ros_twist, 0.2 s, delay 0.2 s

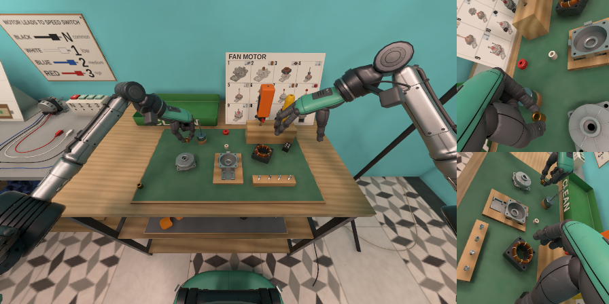R 485 -203 165, 0 0 -100, 26 97 0, 96, tips 15 -12 123, 21 106 124, 4 106 125, -13 107 122, -28 104 102. L 562 153 79, 1 1 -100, -52 86 0, 4, tips 15 -33 124, 16 -59 126, 6 -45 65, -10 -41 58, -21 -41 52. Base. Head 0 39. Camera 148 0 455, 68 0 -74, 0 -100 0

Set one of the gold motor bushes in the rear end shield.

right_twist: {linear: {x: 0.000, y: 0.000, z: 0.000}, angular: {x: 0.00, y: 0.00, z: 0.00}}
right_gripper: {position: 0.096}
right_thumb: {thumb_x: 0.000, thumb_y: 0.000, thumb_z: 0.000}
right_index: {index_x: 0.000, index_y: 0.000, index_z: 0.000}
right_middle: {middle_x: 0.000, middle_y: 0.000, middle_z: 0.000}
right_ring: {ring_x: 0.000, ring_y: 0.000, ring_z: 0.000}
right_little: {little_x: 0.000, little_y: 0.000, little_z: 0.000}
left_twist: {linear: {x: -0.092, y: -0.202, z: -0.015}, angular: {x: 0.01, y: -0.02, z: -0.10}}
left_gripper: {position: 0.000}
left_thumb: {thumb_x: 0.000, thumb_y: 0.000, thumb_z: 0.000}
left_index: {index_x: 0.000, index_y: 0.000, index_z: 0.000}
left_middle: {middle_x: 0.000, middle_y: 0.000, middle_z: 0.000}
left_ring: {ring_x: 0.000, ring_y: 0.000, ring_z: 0.000}
left_little: {little_x: 0.000, little_y: 0.000, little_z: 0.000}
cmd_vel: {linear: {x: 0.000, y: 0.000}, angular: {z: 0.00}}
head: {pan: 0.00, tilt: 0.00}
